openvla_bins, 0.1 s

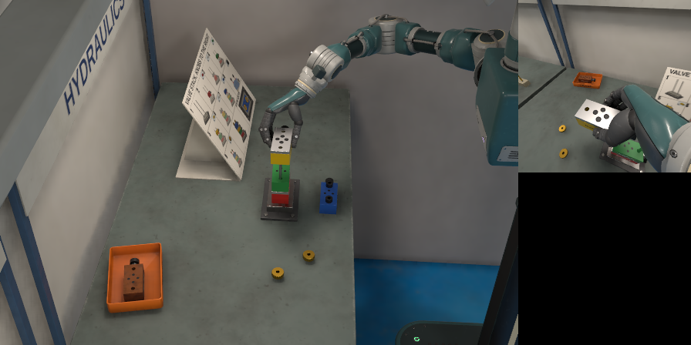R 55 -75 1766, -1 100 8, -100 -2 4, 39, tips 16 19 125, 20 73 125, 3 72 125, -13 71 121, -28 70 109. Base. Camera 1334, -1 -77 -64

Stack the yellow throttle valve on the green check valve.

129 119 142 128 127 127 66 128 128 128 128 128 128 128 128 128 128 128 128 128 128 128 128 128 128
